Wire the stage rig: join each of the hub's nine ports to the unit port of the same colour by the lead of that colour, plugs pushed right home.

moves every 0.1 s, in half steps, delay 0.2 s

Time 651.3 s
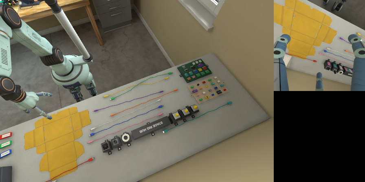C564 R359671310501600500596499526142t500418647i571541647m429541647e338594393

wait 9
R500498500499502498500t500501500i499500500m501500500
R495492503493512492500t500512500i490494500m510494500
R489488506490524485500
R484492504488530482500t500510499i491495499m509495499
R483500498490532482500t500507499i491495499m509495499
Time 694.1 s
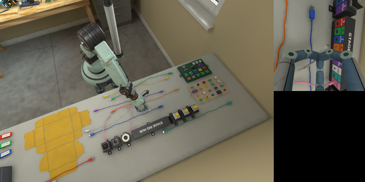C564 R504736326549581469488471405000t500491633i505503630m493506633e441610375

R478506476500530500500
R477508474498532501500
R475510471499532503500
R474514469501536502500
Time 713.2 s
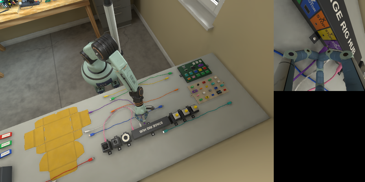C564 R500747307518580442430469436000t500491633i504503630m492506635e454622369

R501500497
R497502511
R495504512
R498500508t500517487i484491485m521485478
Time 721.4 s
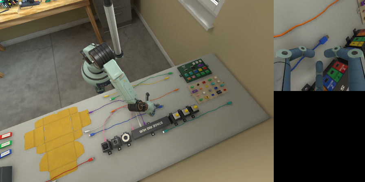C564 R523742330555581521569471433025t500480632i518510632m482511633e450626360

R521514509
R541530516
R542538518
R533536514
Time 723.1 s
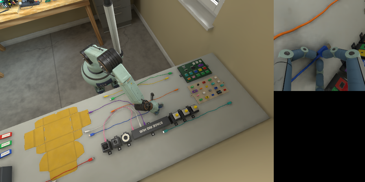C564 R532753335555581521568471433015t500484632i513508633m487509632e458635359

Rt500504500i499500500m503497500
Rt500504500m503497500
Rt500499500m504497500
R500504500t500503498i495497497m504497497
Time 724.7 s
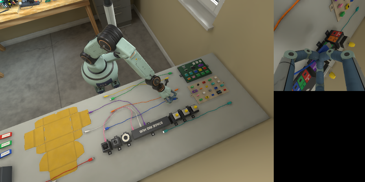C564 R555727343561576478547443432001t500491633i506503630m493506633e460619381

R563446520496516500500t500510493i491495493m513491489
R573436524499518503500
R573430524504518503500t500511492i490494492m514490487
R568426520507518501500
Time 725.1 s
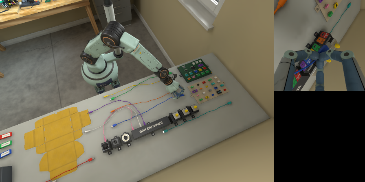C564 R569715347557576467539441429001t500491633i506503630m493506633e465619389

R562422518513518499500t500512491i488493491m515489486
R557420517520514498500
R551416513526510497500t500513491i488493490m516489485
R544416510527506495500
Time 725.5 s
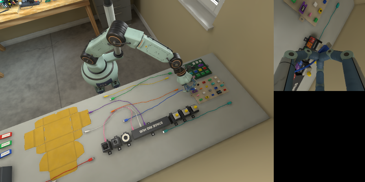C564 R581700351552579467531447421000t500491633i506503630m493506633e469621392

R538420507526502493500m516488485
R531430506526496493500t500513490
R525440504523494492500i487492489
R520456503517494493500t500515488i485491487m518487482
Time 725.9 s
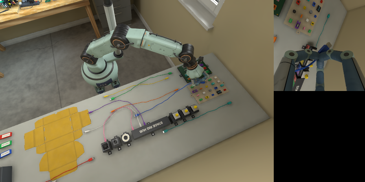C564 R591683354554582482527463411000t500492633i505503630m493507634e473626391

R510478501509496495500t500514489i486492488
Rt500513490i487492489m517488484
hold
hold
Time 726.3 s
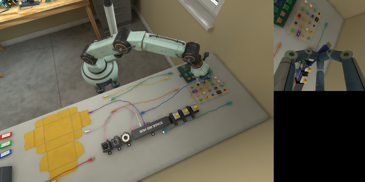C564 R594675355558581493529471409000t500492633i505503630m493507634e476631388

hold
hold
hold
R499502498
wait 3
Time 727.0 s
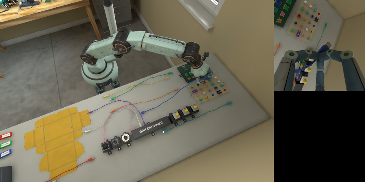C564 R594675355558581493529471409000t500492633i506503630m493507634e475631388

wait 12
R498488526504496495500
R495478553510492490500
R489470575515490485500
R484470584518490483500
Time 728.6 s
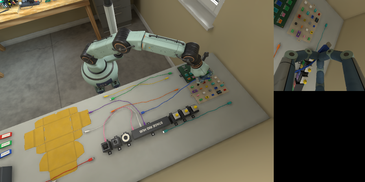C564 R594675357559580494529472409000t500492633i506503630m493507634e474629389

R478476589521492484500t500514489i486492488m517487483
R468486588520494487500t500516488i484491486m519486481
R450502584519498489500t500517486i482490484m521485478
R437518576519502494500t500518485i481489482m522485476
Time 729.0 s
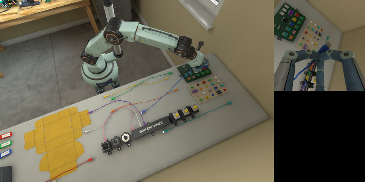C564 R591668375569572508532480408000t500492633i506503630m493507634e464617393

R427534563518506499500t500517486i483490484m520485478
R423546551517508502500t500518485i481489482m522484476
R423556538514512504500t500517486i483490484m520485478
R423562526510516506500t500518485i481489482m522484476
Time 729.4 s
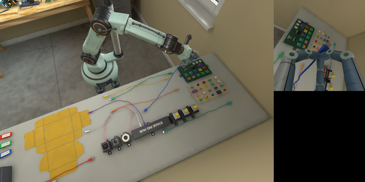C564 R578671392573567516530491405000t500492633i506503631m493507634e451606398

R427570513508520507500
R435576497508522510500t500517486i483490484m520485478
R444582481504526511500t500514490i486492489m517487484
R451584470501528513500t500515488i485491486m519486481
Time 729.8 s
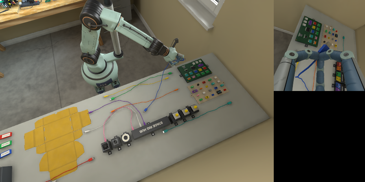C564 R562685397573567513518500402000t500492633i505503631m493507634e441601401

R458584461498530513500t500514489i485491487m518487482
R464584451496532514500t500516487i483490485m520485479
R470580446494530515500t500518485i482489482m522485476
R475578443493530515500t500518484i481489481m522484475
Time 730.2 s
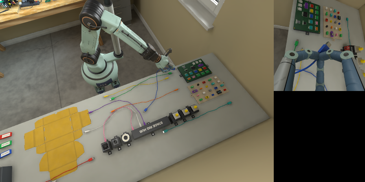C564 R551702391568573499497502400000t500492634i506503631m493507634e442601400

R482572439493532515500
R489568435491532516500
R498562430490532515500
R505558426489534513500
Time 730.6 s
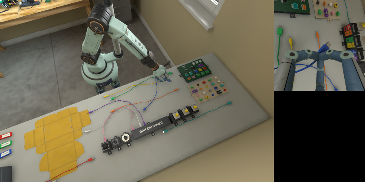C564 R545719378558579481474496404000t500492634i506503631m493507634e450606398

R514550422490534510500
R520544420490534510500
R524540419491534509500
R526538418492534507500
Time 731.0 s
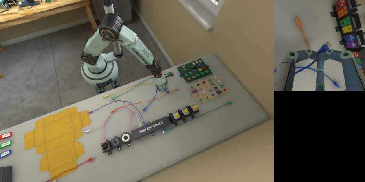C564 R546733359541583461450485415000t500492634i506503631m493507634e465618393

R527532424493532504500
R526528431495528503500
R523522442496524502500
R518518454496520502500
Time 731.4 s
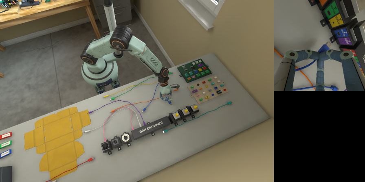C564 R550741343526583450433479429000t500492634i506503631m493507634e473628389

R511510471498512501500t500517486i482489483m521485477
Rt500514489i486492488m517487483
hold
hold
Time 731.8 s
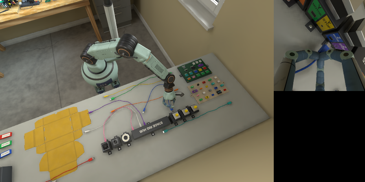C564 R554745333517583446424476439000t500492634i506503631m493507634e479637385

hold
hold
hold
R502498499
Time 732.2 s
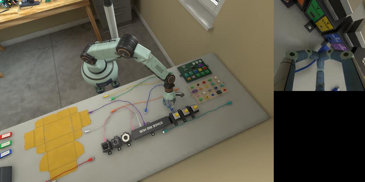C564 R554745333517582446424476439000t500492634i506503631m493507634e479637385

hold
hold
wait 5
R503508496492496498500
R507514492485492494500
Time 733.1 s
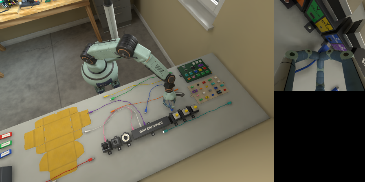C564 R554745333517582446424476439000t500492634i506503631m493507634e479637385

R507510492
R504502491
R502500492499498498500
R502502492
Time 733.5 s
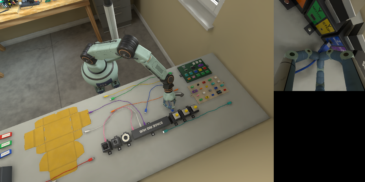C564 R555747332521578442426474438000t500492634i506503631m493507634e480639385

R504500491
R504500491
Ri485491487m518486482
Rt500516487i483490484m520485479
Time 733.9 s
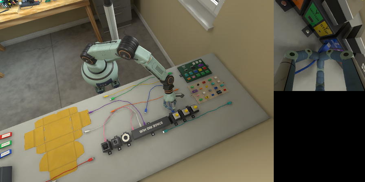C564 R556747330522578441426475438000t500492634i506503631m493507634e480639384

Rt500518485i481489482m522484476
Rt500518484i481489481m523484475
R503500496
R503500494
R505500488
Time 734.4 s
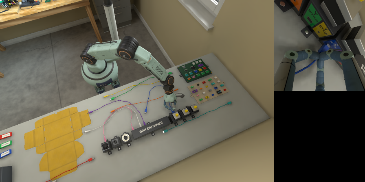C564 R556747329522578441426475438000t500492634i506503631m493507634e480640384

R506500485
R507500483
R507500480
R508500482
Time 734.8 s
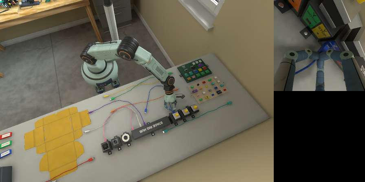C564 R557747328522578442426475438000t500492634i505503631m493507634e480640384

R508500482500500500500
Rm523484475
hold
hold
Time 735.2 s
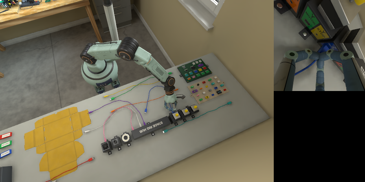C564 R557746327522578442426474438000t500492633i505504631m493507634e480641383

R504502491
R501502497
R500502500
R499502503
hold
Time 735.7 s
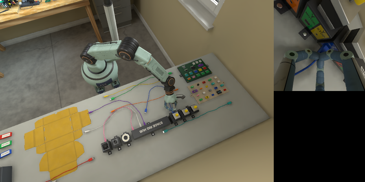C564 R557746327522578442426474438000t500492633i505504631m493507634e480641383

Rt500517486i482489483m521485477
Rt500518486
Rt500518485i481488481m523484475
Rm522484476
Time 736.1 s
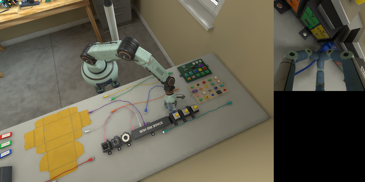C564 R557747328522578442426475438000t500492633i505504631m493507635e480640383

Rt500513489i486492487m517487482
Rt500502495i498498496m504494492
Rt500494499i506503501m495500498
Rt500493499i508504502m493500498
Rt500493501i507504503m493501500
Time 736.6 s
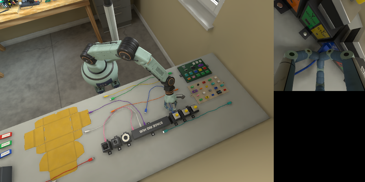C564 R557747328522578442426474438001t500491632i506503630m493507633e480641384

Rt500497500i503502501
Rm499501500
Rt500501500
Rm501500500
hold
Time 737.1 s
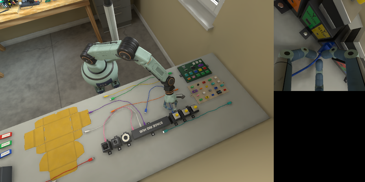C564 R557747328522578442426475438014t500485632i513507632m487508632e480640384

hold
R483476511500504500500t500494500i505503500m495503500
R464456526501508502500
R441452537501516502500
R421462539500524504500
R410476536501528506500
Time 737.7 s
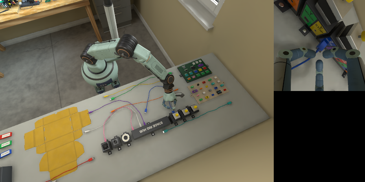C564 R553742331520578441424474440021t500481633i516509632m484509632e478635385

R402486533503530505500
R398494531503530505500
R398502526503528505500
R404512521503528505500
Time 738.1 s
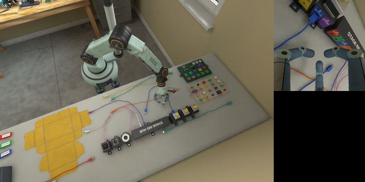C564 R534736339507579440415473455025t500479632i517510632m482510632e470624390

R412518514502526504500
R430526502502522504500
R450530491502518504500
R473522492
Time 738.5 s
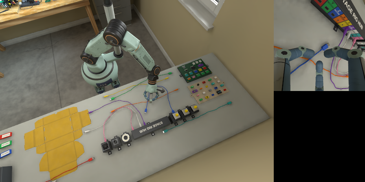C564 R513738343494580441408472472025t500479632i517510632m482510632e465619391

R492508498501504502500
hold
hold
R504516482
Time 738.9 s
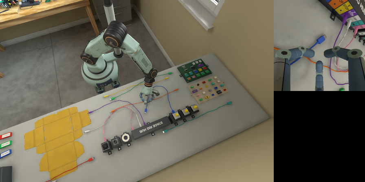C564 R506742342487581442407471479025t500479632i517510632m482510632e466620389

R505532463
R504538461500502500500
R502536471
R499532482
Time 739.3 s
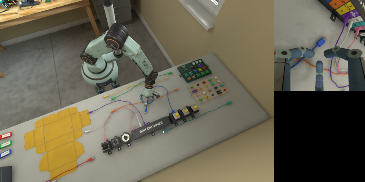C564 R506746338487581443407470479025t500479632i517510632m482510632e468623386

R499528489
R501516493
hold
hold
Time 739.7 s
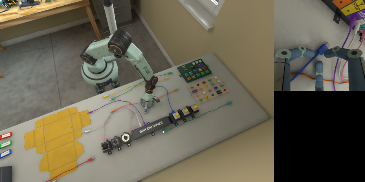C564 R507753333486581443407470480025t500480632i517510632m482510632e471629382

R499504498t500505501i496498500m504498500
R498506496
R496508497i496498500m504497500
Rt500504500i496498500m504497500
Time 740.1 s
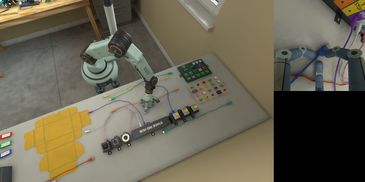C564 R507753333487581443406471480023t500481632i517510632m483510632e471629382

R497508499t500504500i496498500m504497500
Rt500504500i496497500m504497500
Rt500504500i496497500m504497500
Rt500499500i500499500m504497500
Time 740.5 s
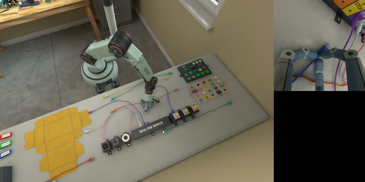C564 R507754333487581443406471480011t500487632i512507633m488508632e471629382

Rt500499500m504497500
Rt500502499i498499499m502499499
R499502498t500504498i494497497m504497496
R503488496t500505497i494497496m505497495
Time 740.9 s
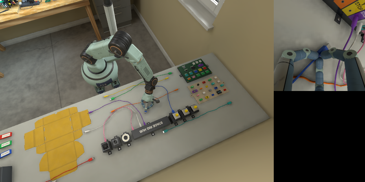C564 R506754333487581443406471480006t500489632i511506632m492505633e471629382

R506470494500498500500t500505497i493496496m506496495
R514458488502490499500t500505497m506495495
R522458481501478497500t500505497i496498498m507495494
R528466476501470497500t500506497i496498498m508494494
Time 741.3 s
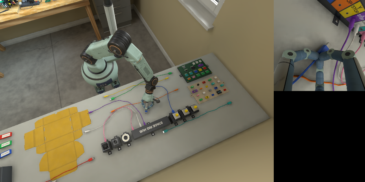C564 R507751332487581443407471480002t500490632i507504629m493506632e470627382

R533474473501468497500t500507496i495497497m508494493
R535486467503468496500i494497496m509493492
R534496466503468496500t500508495i493496496m510492492
R526508465503468496500i493496495m511492491
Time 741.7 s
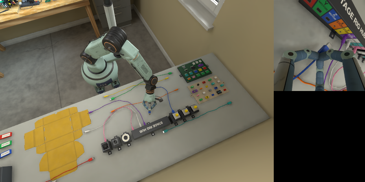C564 R513743327500581442412473461001t500491632i506503629m493506633e465622382

R522518470503470496500t500509494i492496494m512492490
R511514483501484497500t500510493i491495493m513491489
Ri490495493m513491488
Rt500511492i490494492m514490487
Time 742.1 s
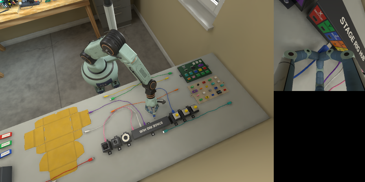C564 R520744320515582445423475441001t500491633i506503630m493506633e463624377

Ri489494492m515490487
Rt500512491i489494491m515489486
Ri488493490m516489485
hold
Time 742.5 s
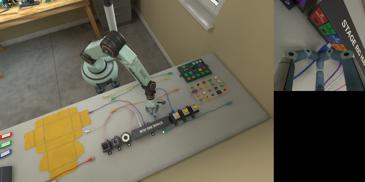C564 R520745319517582446424476440001t500491633i506503630m493506633e463624377

hold
hold
hold
hold
